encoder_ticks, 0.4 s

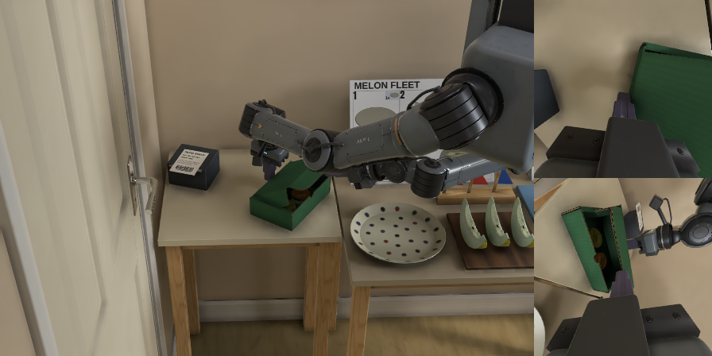R joints -2 4 -65 103 64 -28 -99, 429 35 142, 91 7 -41, 41 3 91, 0. L joints 50 1 -32 39 -64 -57 1, 615 58 63, 10 -13 -99, -99 -9 -9, 0. Torso joints 470. Base. Camera -411 1426 1289, 49 -65 -59, -80 -60 0
2027,2089,1308,3215,2780,1727,926,0,2618,2057,1684,2489,1315,1396,2055,0,470,0,0,2048

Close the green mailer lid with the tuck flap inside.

2037,2092,1313,3175,2754,1752,972,0,2618,2057,1684,2489,1315,1396,2055,0,470,0,0,2048
